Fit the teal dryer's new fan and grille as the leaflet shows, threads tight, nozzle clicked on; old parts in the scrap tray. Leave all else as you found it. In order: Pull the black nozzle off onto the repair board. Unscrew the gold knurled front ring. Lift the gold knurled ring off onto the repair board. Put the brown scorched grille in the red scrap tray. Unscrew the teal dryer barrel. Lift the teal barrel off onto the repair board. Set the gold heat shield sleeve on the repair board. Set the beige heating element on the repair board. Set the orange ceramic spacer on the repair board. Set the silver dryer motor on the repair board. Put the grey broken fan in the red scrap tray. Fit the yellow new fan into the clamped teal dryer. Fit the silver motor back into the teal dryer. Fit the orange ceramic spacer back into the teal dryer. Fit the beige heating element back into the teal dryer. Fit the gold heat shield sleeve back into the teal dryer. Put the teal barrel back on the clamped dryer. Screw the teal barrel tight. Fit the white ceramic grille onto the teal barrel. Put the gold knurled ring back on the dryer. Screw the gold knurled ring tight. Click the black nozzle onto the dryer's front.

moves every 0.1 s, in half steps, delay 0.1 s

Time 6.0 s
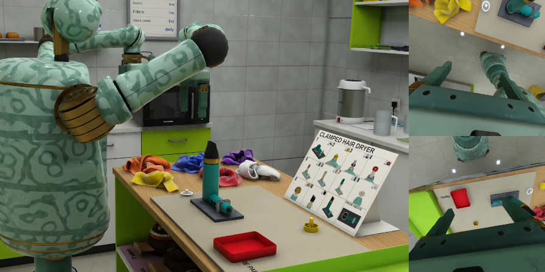C511 R492559626500600501455499589110e502508553 L438562703500600501545501411110e367518710

hold
B501503501
B504511502
R499500502 L499500502 B507521505
B511532507
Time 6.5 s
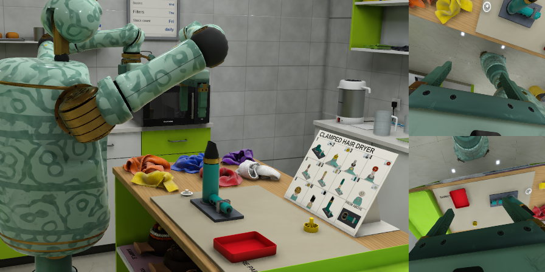C511 R491559628500600501454499589110e501508555 L437561705500600501545501411110e366518712

B514541509
B516549510
B518554512
R497498501 B519557513
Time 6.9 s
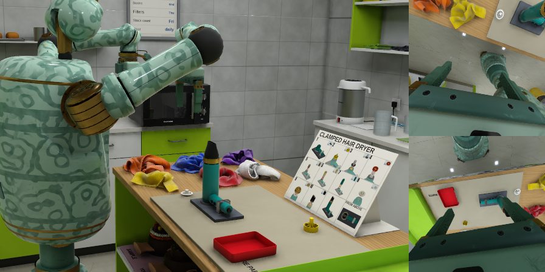C511 R487560651500600501452499588110e499508575 L431562727500600501548501412110e360518729

B520559513
B519558513
B518555512
B517551511
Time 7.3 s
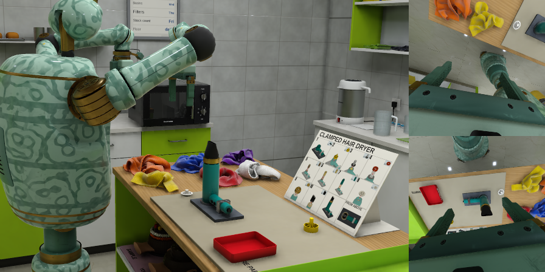C511 R480559681500600500448500586110e496508605 L421562755500600501551501414110e350518753

B515544510
B512536508
B509527506
B505516504
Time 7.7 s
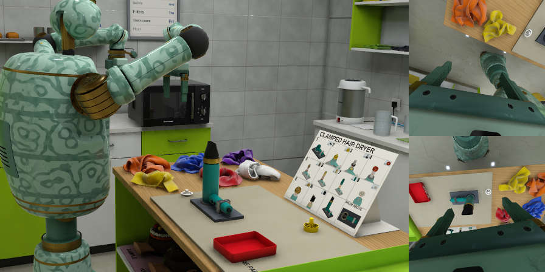C511 R474559703500600500446500584110e492508629 L413562775500600501553500415110e342518772

hold
hold
hold
hold
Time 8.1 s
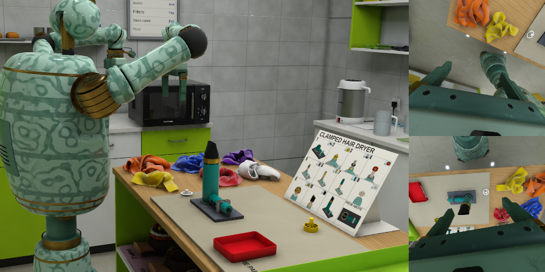C511 R473559705500600501446499584110e491508634 L412562776500600501554501416110e340518776

hold
hold
hold
hold
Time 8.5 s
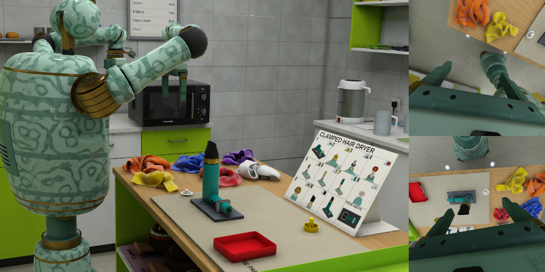C511 R473559705500600500446500584110e491508634 L412562777500600501554501416110e340518776

hold
hold
R513492498500514500496 L518514485501506492500e506518508
R529488495500530500493 L538530469499512485495e509534516
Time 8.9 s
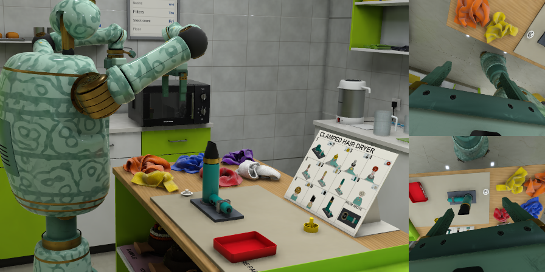C511 R474559705500600500446500584109e491508634 L412562776501600501553500415110e340518776

R538492494500536500500 L553546455499518478500e514546520
R540498495500536500496 L562556447501520473497
R540502495500536500500 L565562446500522470500
R539506492500536500496 L567562445498522470497
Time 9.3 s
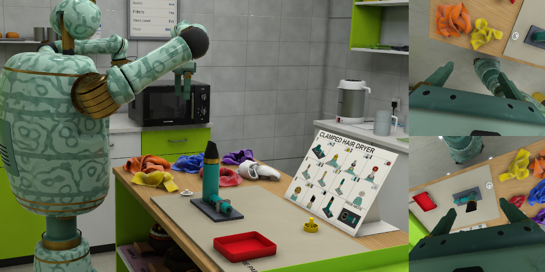C511 R482558704500600500471499596099e492508632 L425573767517598500541493409102e344526779

R539510492500536500500 L567562445498522468500
R538512494501536498496 L567562445500522468497
R537514496501536498500 L568562443500524468500
R535518495500536500496 L568562443500524468497
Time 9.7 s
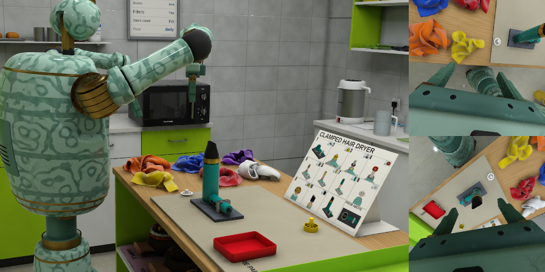C511 R490560703500600501498499600091e493510630 L439587755538593495523486404096e349530782

R535520495500536500500 L568560443498522468500e550524509
R534524495500536500497 L568560443498522470497
R532526494500536500500 L568560443500524468500
R529528495500536500496 L566558442500524468497
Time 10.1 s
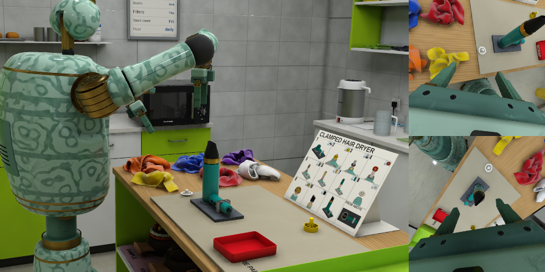C511 R498565702500600501525500597084e496513629 L454600743555582487502482402090e361535784

R527530496500536500500 L566558442498522468500
R525530496501536498500 L566558442498522470500
R520534496499536497500 L566558442500524470500
R518536496498536499500 L569558441500524468500
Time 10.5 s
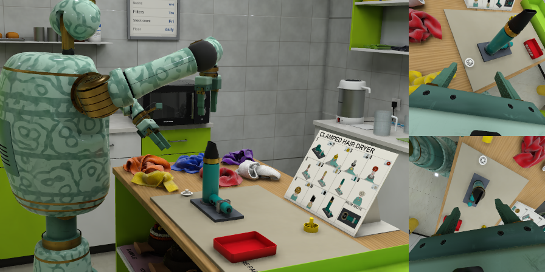C511 R504572701500600501551500586080e498518628 L469613731569569475482484403087e374548784

R516538497500536500500 L568556443498522468500
R513536498501536498497 L568554443498522468500
R510538497500536500497 L568554443500522468500
R507538498500536500500 L568552443500522470500
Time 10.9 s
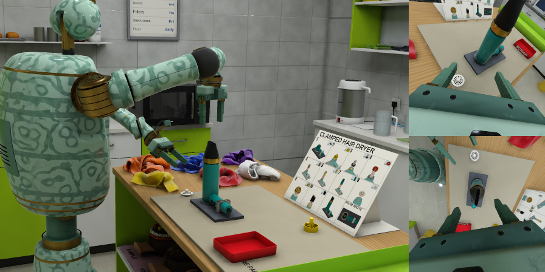C511 R507580701500600500572500569077e499523628 L484625719577552462462490408087e385567778

R507540498500536500500 L564546448499520472500
R504538499501534498500 L557538456500518475500
R501532498501528498500 L540528469499512483500
R499524497500522500500 L524516481501506490500
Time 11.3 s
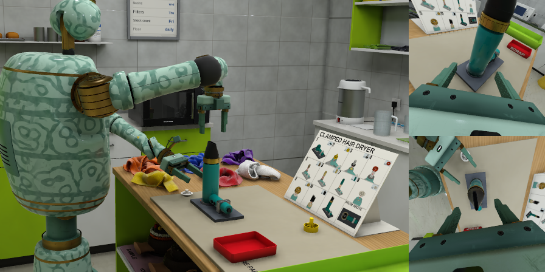C511 R509589701500600500588500548077e501528628 L497634708579537451448498415087e394584767

R498514499500514500500 L512508489502502494500
R500506500500506500500
L501500498
R498500499 L500500500500502500500
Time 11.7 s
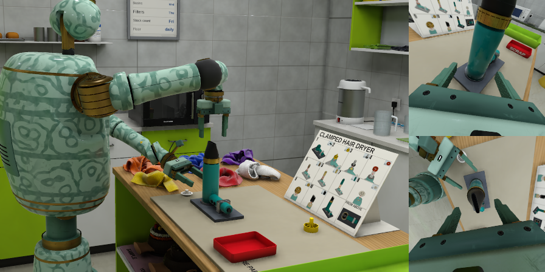C511 R509592701500600500592500540077e502531628 L500636706579535450446500416087e396587763

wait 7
R498498499
hold
hold
R500498500500502500500
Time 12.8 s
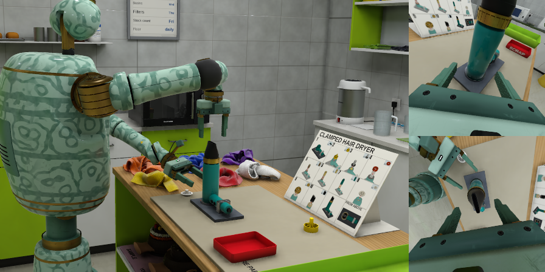C511 R509592701500600500592500540077e502531628 L500636706579535449445500416087e397587763

R499512497 L510500491
R497534497 L529500476
R497554497 L546500465
R499564496 L551498460
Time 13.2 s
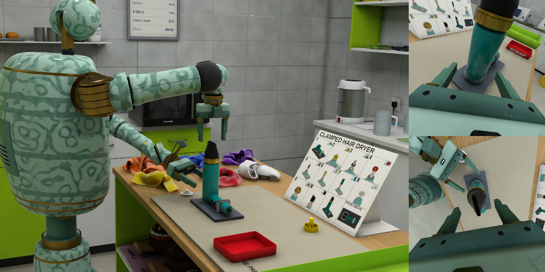C511 R508597700500600500592500539077e502532628 L504636703579534449445500416087e400587761

R497558497 L546498463
R496542499 L535500472
R496526499 L520500484
L508498494
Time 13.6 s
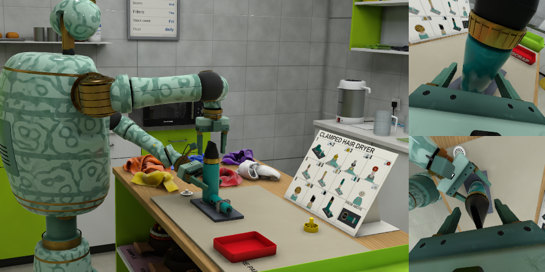C511 R508608700500600500592500539077e503539628 L513636696579535449445500416087e410587754

L501498498
hold
hold
hold
R500500500503500499461 L500500500500500500460
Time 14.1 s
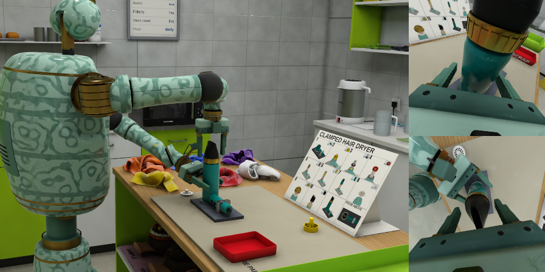C511 R508608700500600500592500539077e503540628 L514636696579535449445500416087e411587753

L500500500500500500460
R499498497500500500500 L498498499500500500467
hold
hold
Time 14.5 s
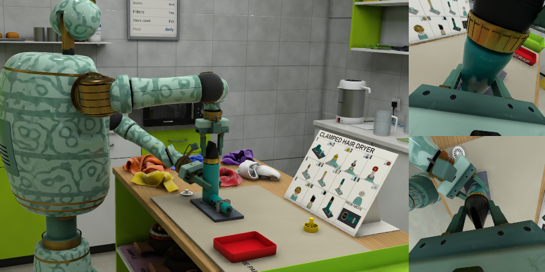C511 R508609700500600501592499539051e503540628 L514636696579535449445500416060e411587752

hold
R498488499
R498476499
R496466499
R496458499
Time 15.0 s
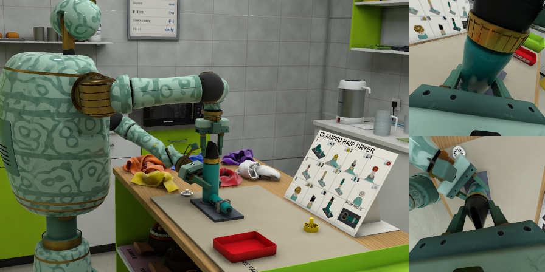C511 R508608700500600500592500539051e503540628 L514636696579535449445500416060e411587753

R496464499
hold
hold
hold
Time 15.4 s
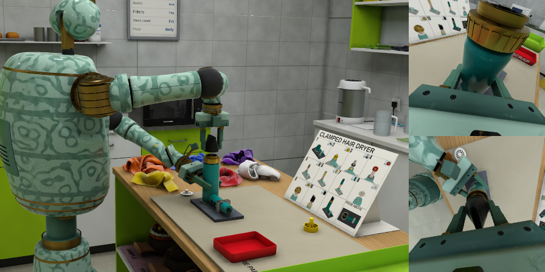C511 R508603700500600501592500539051e503537627 L514636696579535449445500416060e411587752

hold
hold
R510488482
R526480462
R540486440
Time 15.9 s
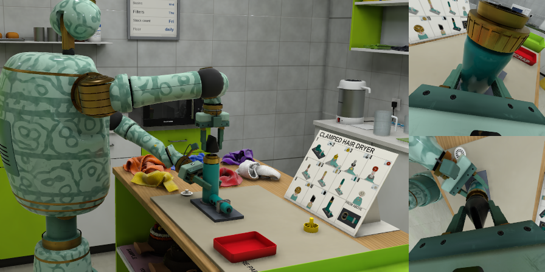C511 R509602699500600500592500539051e503536626 L514636696579535449445500416060e411587752

R552500423
R556516416
R556526417
R552540421
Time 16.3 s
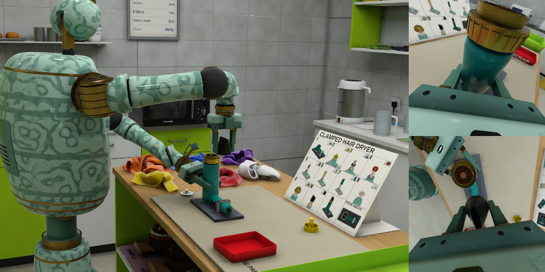C511 R520602683500600501592499539051e506536612 L514636696579535449445500416060e411587753

R551550424497498501500
R547562431
R542572438
R535580446501500498500
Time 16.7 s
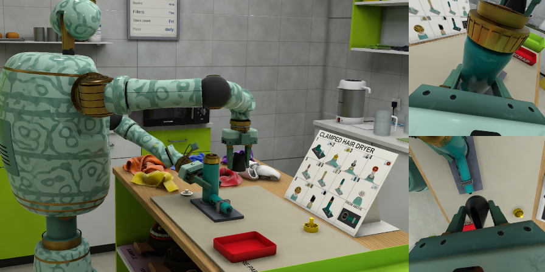C511 R532613667499600500592501540051e507541601 L514636696579535449445500416060e411587753

R528588455
R522594467
R514596477
R509594486
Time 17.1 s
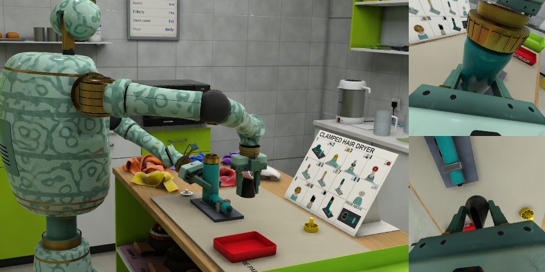C511 R539633657499600500592501540051e506551597 L514636696579535449445500416060e411587753

R504586493
R501564498
R498540499
R497522501
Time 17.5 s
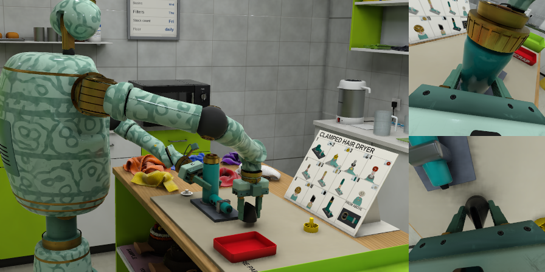C511 R540651655500600500592500540051e505562601 L514636696579535449445500416060e411587753

R497512501
hold
R498502499
hold
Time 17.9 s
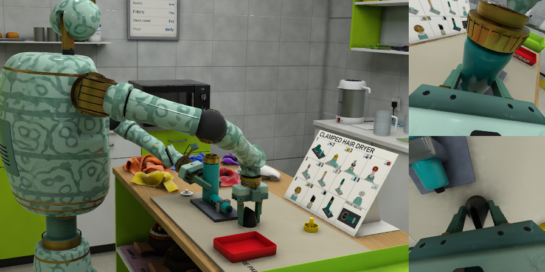C511 R540654655500600500592500540051e504564602 L514636696579535449445500416060e411587752

hold
R498500499500500500514
hold
R498498499
hold
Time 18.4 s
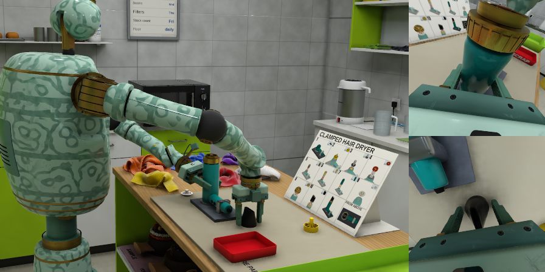C511 R540655655500600500592500540065e504564602 L514636696579535449445500416060e411587753

hold
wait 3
R498474499
R498448499
R498430499
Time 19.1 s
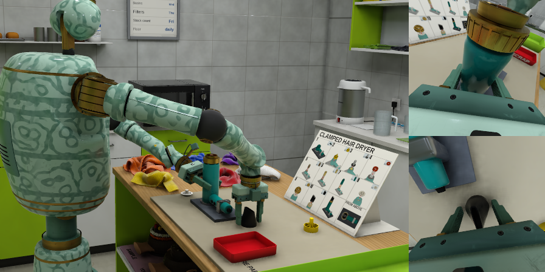C511 R540653655500600500592500540065e505563601 L514636696579535449445500416060e411587753

R497422501499502502503
R497416503499516502500
R494414506500532500505
R489414513498538499500
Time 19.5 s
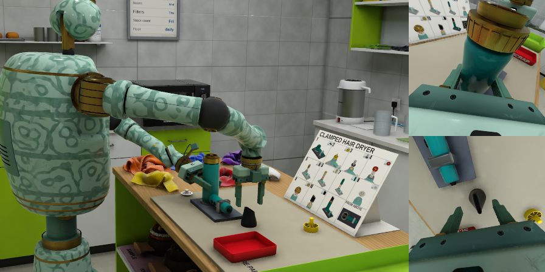C511 R540636656500600500594500535068e506554597 L514636696579535449445500416060e411587752

R484416522498538499503
R478422533499540502500
R472428539499540502503
R467434546500538500500
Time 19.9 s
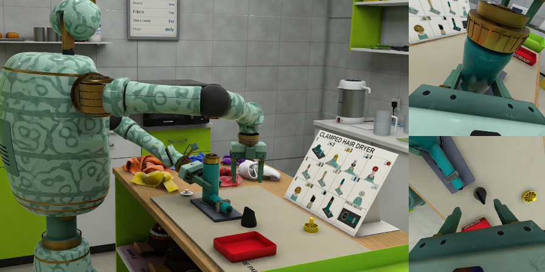C511 R537618660500600500600500507074e506545596 L514636696579535449445500416060e411587752

R461440552500538500503
R457450557500540500500
R456458561500538500500
R455466565500538500500
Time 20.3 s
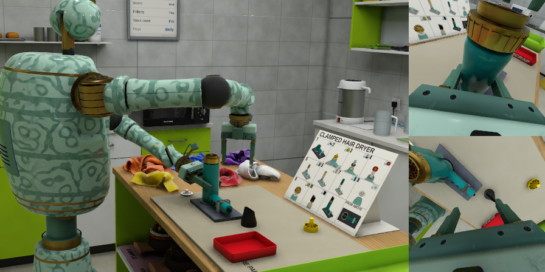C511 R529606671500600500597500477080e507540602 L514636696579535449445500416060e411587752

R452474566500538500500
R452482568500538500500
R451488570500538500500
R450500567500538500500
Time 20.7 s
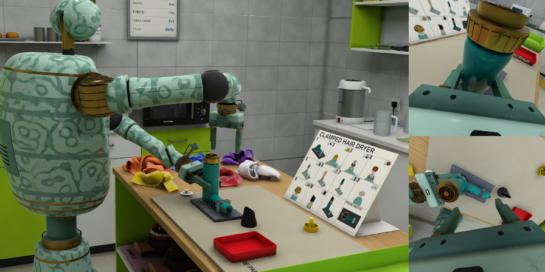C511 R518600686500600500587500450080e506538614 L514636696579535449445500416060e411587752

R453508562500536500500
R468512544500528500500
R482514523501516498500
R490510509503508499500
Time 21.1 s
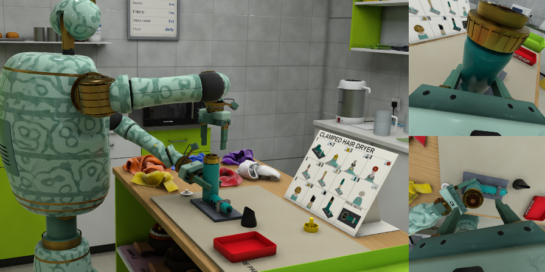C511 R509601698499600499571500430080e503540626 L514636696579535449445500416060e411587752

R496504505502504501500
R499502502
hold
hold
